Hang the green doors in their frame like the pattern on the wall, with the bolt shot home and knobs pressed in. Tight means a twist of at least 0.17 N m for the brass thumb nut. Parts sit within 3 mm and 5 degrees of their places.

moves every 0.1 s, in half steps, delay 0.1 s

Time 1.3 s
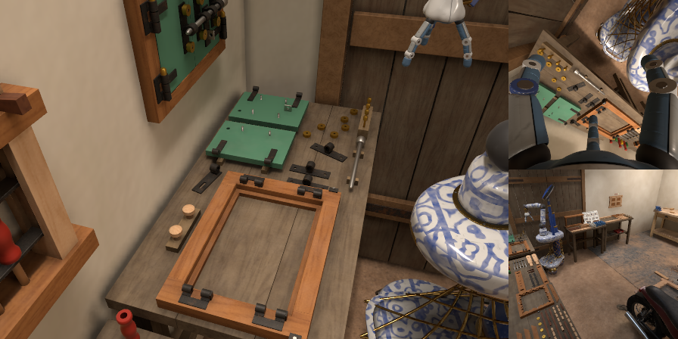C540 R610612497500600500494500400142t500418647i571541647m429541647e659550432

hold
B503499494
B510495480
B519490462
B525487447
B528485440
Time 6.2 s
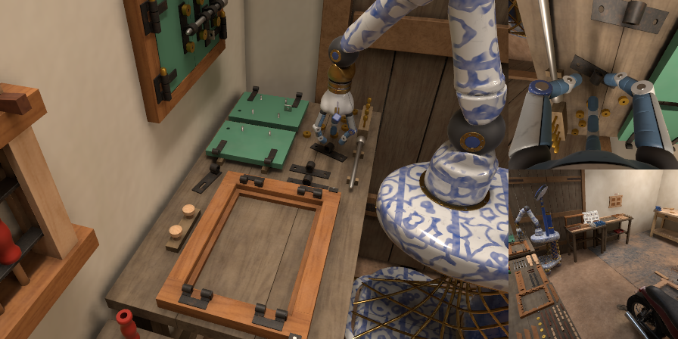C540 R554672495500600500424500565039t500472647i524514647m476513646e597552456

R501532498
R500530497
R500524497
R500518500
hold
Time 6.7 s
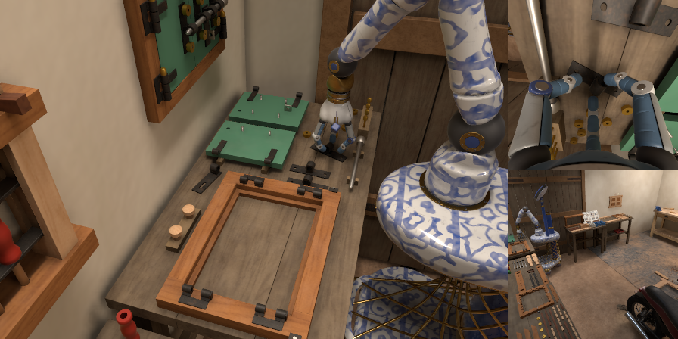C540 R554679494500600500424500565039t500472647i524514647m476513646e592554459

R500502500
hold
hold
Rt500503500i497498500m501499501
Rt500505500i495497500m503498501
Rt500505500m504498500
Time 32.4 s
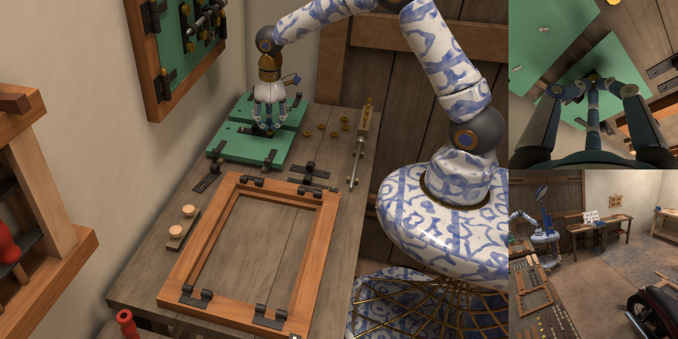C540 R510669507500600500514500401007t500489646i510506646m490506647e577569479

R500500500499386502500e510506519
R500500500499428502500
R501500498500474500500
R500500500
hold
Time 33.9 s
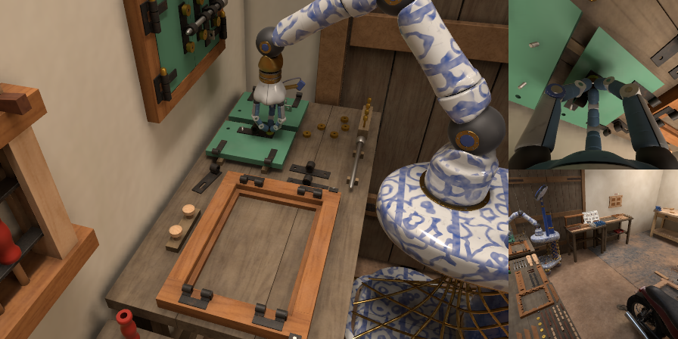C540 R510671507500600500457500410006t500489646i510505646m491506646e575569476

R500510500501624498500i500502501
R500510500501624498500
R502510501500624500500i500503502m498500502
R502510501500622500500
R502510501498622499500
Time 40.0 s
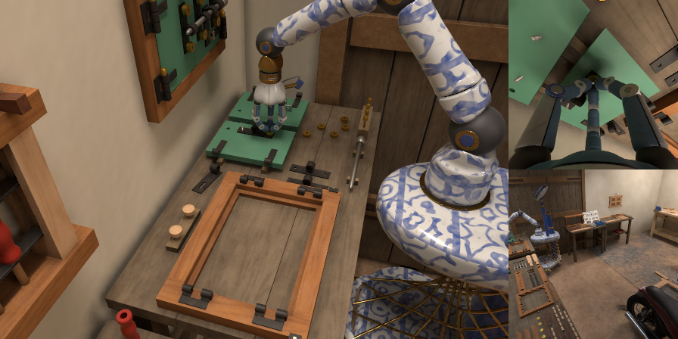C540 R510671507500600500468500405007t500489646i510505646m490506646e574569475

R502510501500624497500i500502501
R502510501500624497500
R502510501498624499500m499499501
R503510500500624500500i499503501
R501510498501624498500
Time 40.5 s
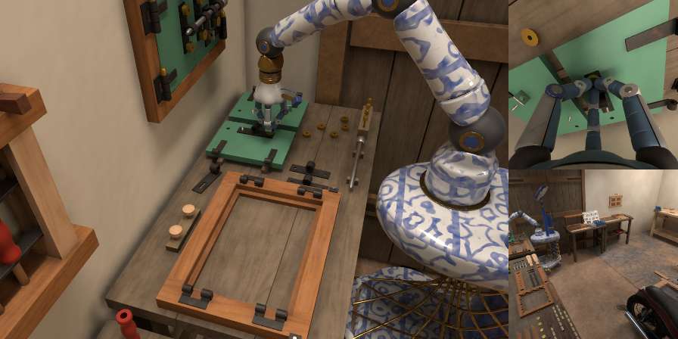C540 R510671507499600500401499487006t500489646i510505646m491506646e571569469

R500510500500622497500
R502510501498622499500
R502510501500624500500
R500510500500624500500i500504501
R500510500500624500500m498500501
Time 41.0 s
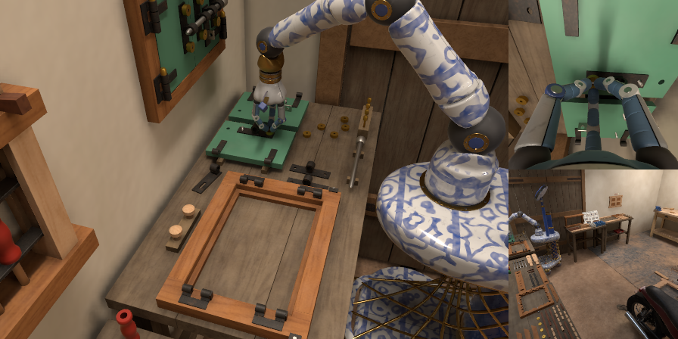C540 R510671507500600500436499577006t500489647i510505646m491506646e567569463

R500510500500624500500e475514468
R500510500500622500500m498500501
R500510500500622500500i501504501
R500510500500624500500i501504502m498500501
R500510500500624500500
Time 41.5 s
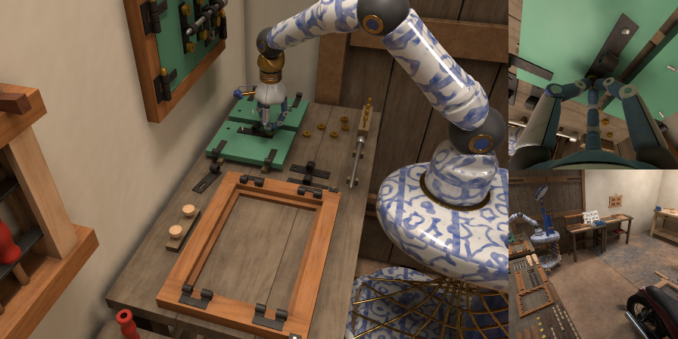C540 R511671507500600500551500586006t500488647i509506646m490505646e561573454

R499510502500624500500i502504502
R499510502500624500500
R500510500500622500500
R499508502500614500500i504503502
R499500502501574498500
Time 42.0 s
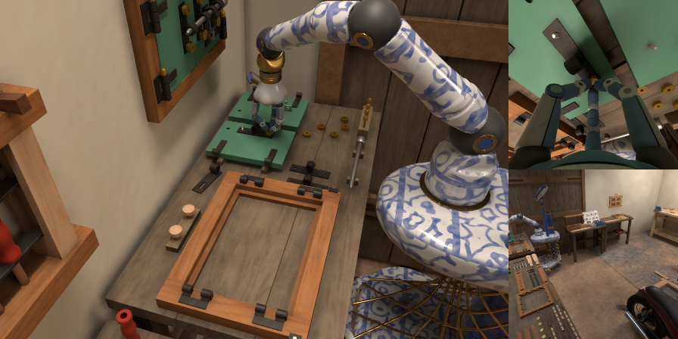C540 R511671507500600500600500504006t500489647i508506646m490506646e557576449

R499494502501522498500m498499502
R500494500500458500500i504502502m499499501
R500496500500406500500i501499500m501500500
R500498500500384500500i499498499m502500499
R500498500499380502500
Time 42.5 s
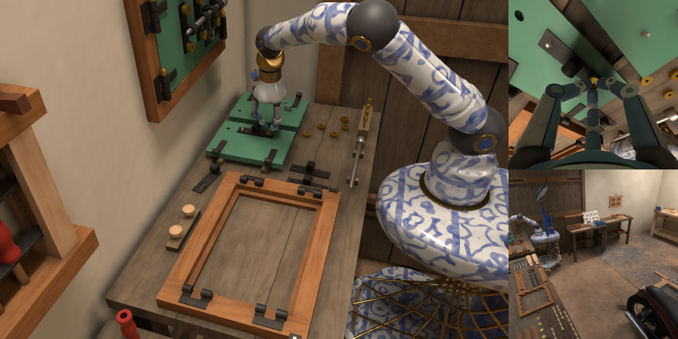C540 R510670507500600500600500506010t500489646i512508648m488506648e557576449

R500498500499378502500i498498499m501500499
R500500500500378500500
R501500498500380500500
R500500500498380499500
R500500500498378499500e513494522
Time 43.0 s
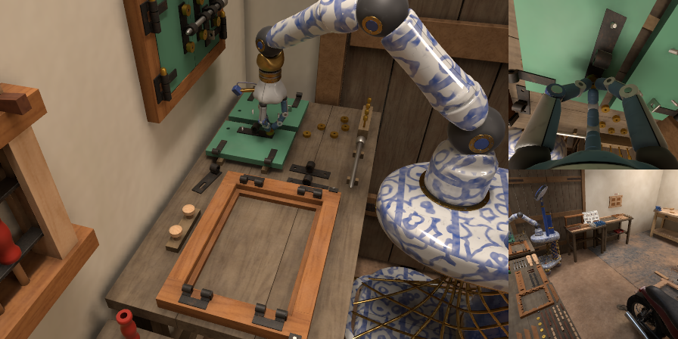C540 R510670507500600501539499592007t500489646i510506647m490506647e563571456

R500500500500378500500
R500500500499380502500
R500500500497380500500
R500500500498378499500
R500498500500378500500
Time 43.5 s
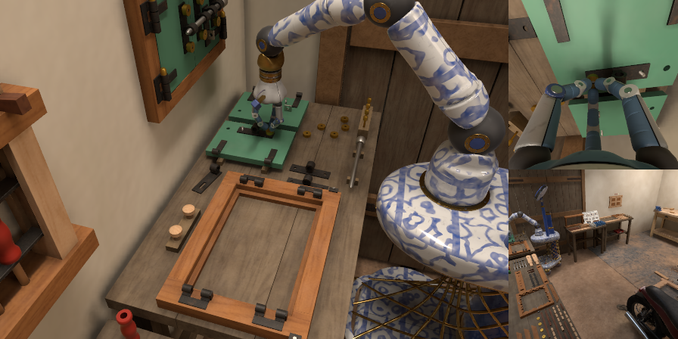C540 R510670507500600500435500576007t500489646i510506647m490506647e567569463

R500498500500380500500
R500500500500380500500
R500500500500378500500
R500500500498378499500
R500500500498380499500
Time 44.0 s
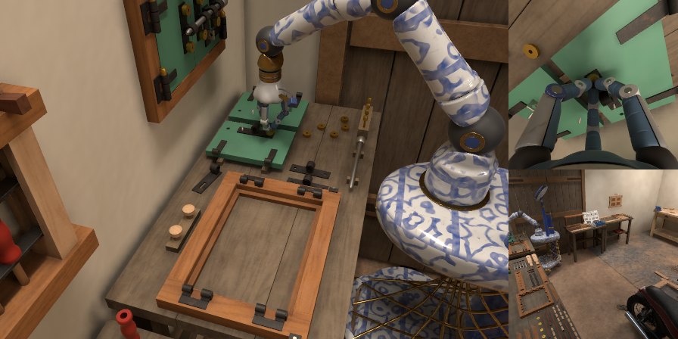C540 R510670507500600501403500474007t500489646i510506647m490506647e571568469

R500500500499380502500
R501500498499380502500
R501500498500380500500
R500500500500378500500
R500500500500378500500
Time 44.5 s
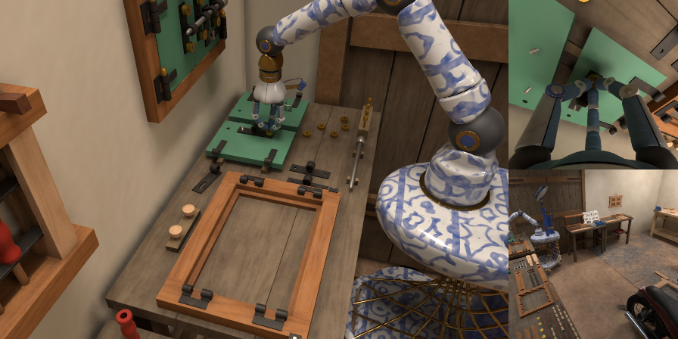C540 R510670507500600500480500402007t500489646i510506647m490506647e575569476

R500500500500380500500e509504521
R498500499500388500500
R498500499500428500500
R500500500500472500500
hold
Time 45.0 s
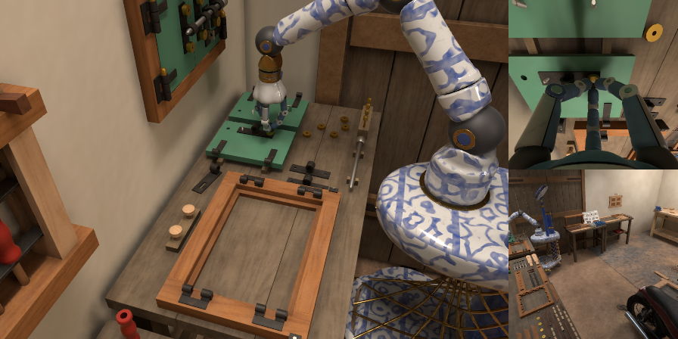C540 R510670507500600501571500429007t500489646i510506647m490506647e578570482

hold
R502508501
R502514501500510500500
R500512500500550500500
R500510500500594500500
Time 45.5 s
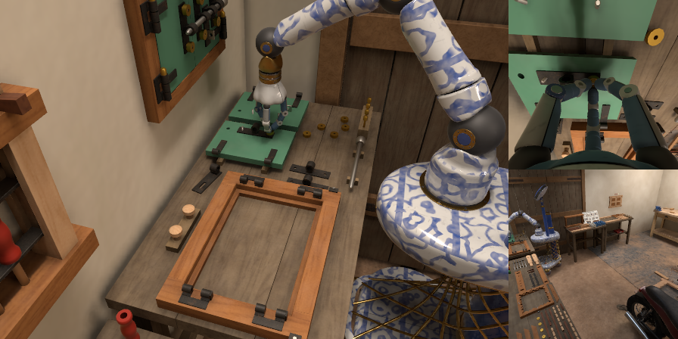C540 R511671507500600501570500428006t500489646i509505646m490506646e578570482

R500510500500618500500
R500510500500622500500
R500510500500622500500i501502501
R499510502500624500500m499500501
R499510502501624498500
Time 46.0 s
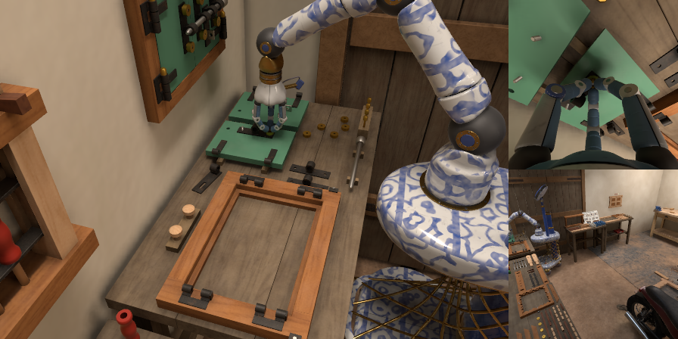C540 R511671507499600500468500405006t500489646i510504646m491506646e574569475

R500510500501622498500
R500510500500622500500i500503501
R502508501500624500500i500503502m498500502
R502508501500624497500i500504502
R502510501500624497500
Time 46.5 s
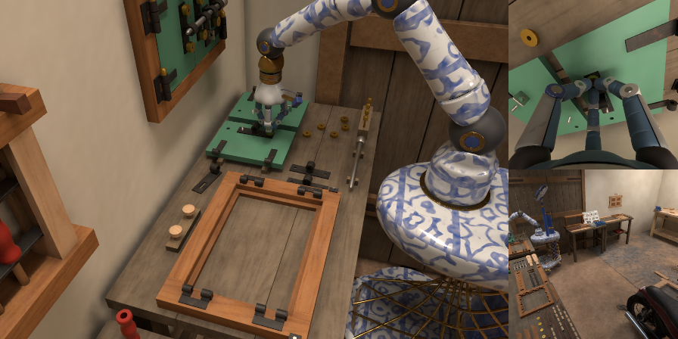C540 R510671507499600500401499487006t500489646i510504646m491506646e570569468

R502510501500624500500
R502510501500624500500
R500510500501622498500i500504501
R500510500500622497500i500505501m497500501
R502510501500624500500m496501502
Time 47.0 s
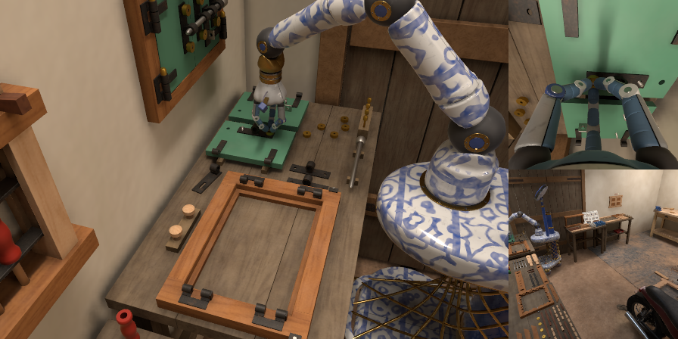C540 R510671507500600500436499577006t500489646i510504646m491505646e567570463

R502510501500624500500
R502510501500624500500i501505502e475516468
R500510500501622498500
R500510500501622498500
R502510501500624500500i502505502m496501502
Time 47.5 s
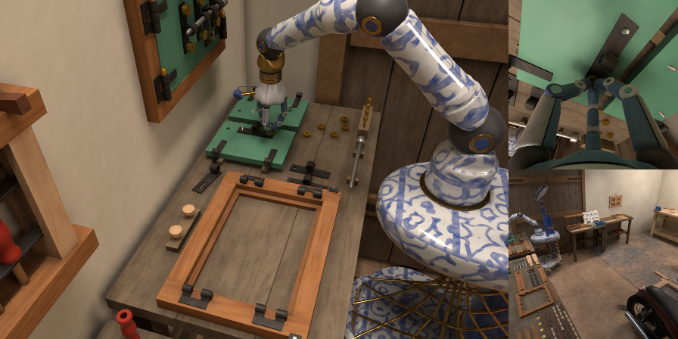C540 R510671507500600500541500591006t500488647i509505646m491505646e561572455

R502510501500624500500
R500510500500624500500i503505502m495502502
R500510500500622500500
R500508500500614500500
R500500500501574498500i504504503
